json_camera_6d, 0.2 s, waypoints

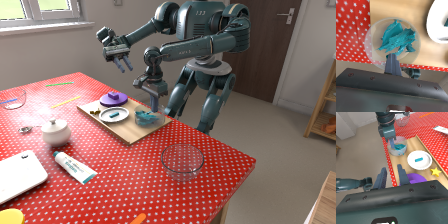R -184 -193 912, 54 80 -26, -76 33 -56, 30. L -54 -12 820, 0 87 50, -65 -38 66, 0. Base. Camera 1196, 0 -87 -50
{"right": {"position": [-0.184, -0.193, 0.912], "rotation": [0.368, -0.497, -0.786, -0.759, 0.327, -0.562], "gripper": 0.030}, "left": {"position": [-0.054, -0.012, 0.820], "rotation": [-0.759, 0.321, -0.567, -0.651, -0.379, 0.657], "gripper": 0.000}, "base": [0.000, 0.000, 0.000]}

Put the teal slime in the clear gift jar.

{"right": {"position": [-0.184, -0.193, 0.911], "rotation": [0.368, -0.498, -0.786, -0.759, 0.327, -0.563], "gripper": 0.030}, "left": {"position": [-0.054, -0.001, 0.825], "rotation": [-0.776, 0.309, -0.550, -0.631, -0.386, 0.673], "gripper": 0.000}, "base": [0.000, 0.000, 0.000]}
